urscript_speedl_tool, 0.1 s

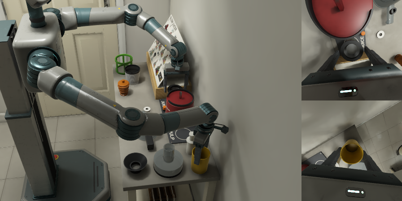R 235 1150 1012, 0 100 0, -49 0 -87, 83. L 143 1128 1488, -1 100 1, -100 -1 -10, 103. Base. Camera 1242, 0 63 78, 100 0 0

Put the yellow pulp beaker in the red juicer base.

speedl(in_tool([0.010, 0.000, -0.143, 0.00, 0.00, 0.00]), a=5) # right
rq_move(109) # right
speedl(in_tool([-0.001, -0.003, -0.118, 0.00, 0.00, 0.00]), a=5) # left
rq_move(50) # left
set_base([0.000, 0.000, 0.00])
